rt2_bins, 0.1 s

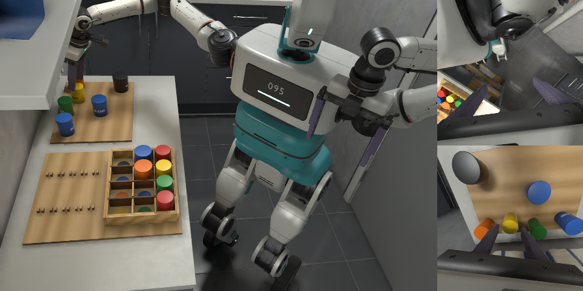R 268 -727 95, 11 -20 -97, 87 49 0, 62. L 217 215 333, 0 0 -100, 0 100 0, 128. Base. Camera 933 326 911, -62 -38 -68, -59 80 9

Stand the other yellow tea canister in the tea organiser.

0 128 128 121 128 128 128 131 128 128 128 128 128 128 0 128 128 128
